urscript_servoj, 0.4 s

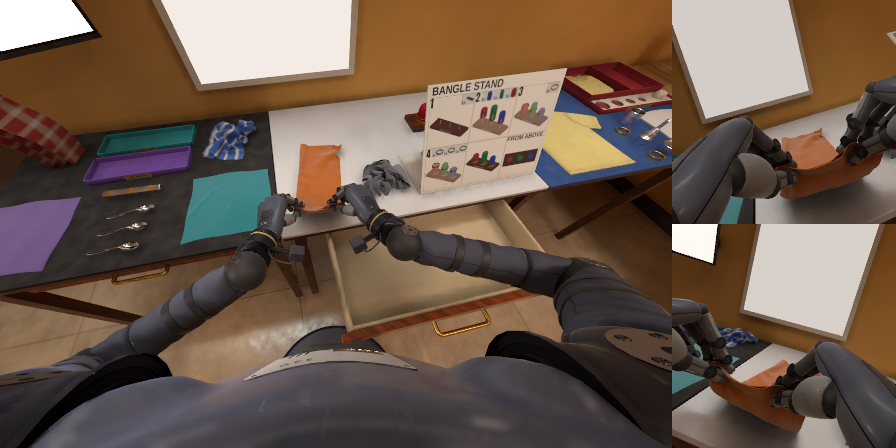R joints 35 45 -73 125 -23 -42 99, 477 -17 869, 41 57 -71, 81 13 57, 0, tips 16 41 126, 23 54 127, 5 52 127, -11 43 119, -28 49 109. L joints 8 38 -49 132 -30 -53 86, 468 74 871, 57 -42 -71, -81 -12 -58, 0, tips 15 -40 125, 22 -52 126, 3 -49 127, -12 -48 121, -27 -49 109. Torso joints 648. Base. Head -3 58. Camera 119 -4 1345, 53 -3 -85, -5 -100 0
servoj([0.6110, 0.7920, -1.2659, 2.1863, -0.4028, -0.7412, 1.7192]) # right
rq_move(255) # right
set_thumb([0.016, 0.041, 0.126]) # right
set_index([0.023, 0.054, 0.127]) # right
set_middle([0.005, 0.052, 0.127]) # right
set_ring([-0.011, 0.043, 0.119]) # right
set_little([-0.028, 0.049, 0.109]) # right
servoj([0.1421, 0.6704, -0.8499, 2.3020, -0.5223, -0.9263, 1.4969]) # left
rq_move(255) # left
set_thumb([0.015, -0.040, 0.125]) # left
set_index([0.022, -0.052, 0.126]) # left
set_middle([0.003, -0.049, 0.127]) # left
set_ring([-0.012, -0.048, 0.121]) # left
set_little([-0.027, -0.049, 0.109]) # left
set_torso([0.648])
set_base([0.000, 0.000, 0.0000])
set_head([-0.0538, 1.0116])

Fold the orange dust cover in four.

servoj([0.8784, 0.7934, -1.3213, 2.2126, 0.1016, -0.8623, 1.6044]) # right
set_thumb([0.021, 0.090, 0.098]) # right
set_index([0.017, 0.024, 0.112]) # right
set_middle([0.005, 0.037, 0.118]) # right
servoj([0.3463, 0.6763, -0.8098, 2.3554, -0.0631, -1.1535, 1.3894]) # left
set_thumb([0.018, -0.066, 0.115]) # left
set_index([0.020, -0.036, 0.120]) # left
set_middle([0.005, -0.040, 0.122]) # left
set_ring([-0.012, -0.047, 0.121]) # left
set_torso([0.647])
